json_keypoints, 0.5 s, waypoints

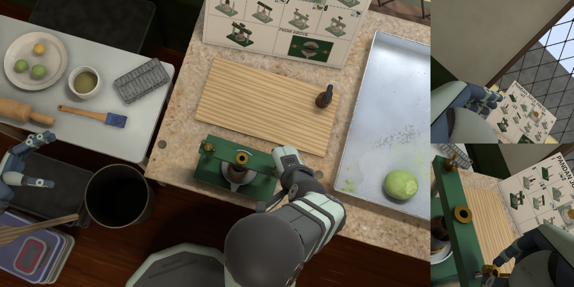R 342 -379 193, -5 -2 -100, 99 -14 -5, 6, tips 13 27 104, 13 53 105, 6 37 54, -9 36 48. L 482 59 350, -13 -99 5, -98 14 12, 81, tips 13 10 103, 18 -89 104, 3 -89 105, -11 -90 102. Base. Camera 249 -194 1093, 21 -7 -98, -32 -95 0
{"right": {"points": [348.6, -376.2, 312.8, 329.1, -377.3, 193.6, 354.9, -380.9, 192.3], "thumb": [12.5, 26.6, 104.5], "index": [12.9, 53.1, 105.1], "middle": [5.7, 37.5, 53.9], "ring": [-9.0, 35.5, 48.0]}, "left": {"points": [498.2, 178.2, 343.9, 432.7, 66.4, 355.8, 531.5, 52.4, 343.5], "thumb": [12.6, 10.3, 103.3], "index": [17.8, -89.0, 104.3], "middle": [3.3, -89.5, 105.3], "ring": [-10.6, -90.1, 102.1]}, "base": [0.0, 0.0, 0.000]}

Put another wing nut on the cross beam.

{"right": {"points": [348.4, -376.1, 303.6, 332.0, -377.6, 184.3, 351.7, -380.4, 183.3], "thumb": [13.0, 32.5, 103.1], "index": [13.4, 47.7, 104.1], "middle": [5.7, 37.5, 54.4], "ring": [-9.0, 35.5, 48.1]}, "left": {"points": [498.3, 178.7, 343.5, 432.8, 67.0, 355.6, 531.6, 52.9, 343.2]}, "base": [0.2, 0.2, 0.000]}
